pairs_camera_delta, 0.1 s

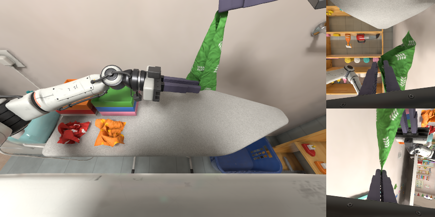R 129 -218 223, -83 -21 53, -50 71 -50, 3. L 107 -73 364, 99 8 12, -2 -73 68, 17. Base. Head 0 55. Camera 1342, 0 -57 -82

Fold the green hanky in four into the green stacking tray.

R: position x=+0 y=+0 z=+0 grip=+3 | base forward=+0 left=+0 turn_left=+0.0 | head pan=-0.1 tilt=-0.1
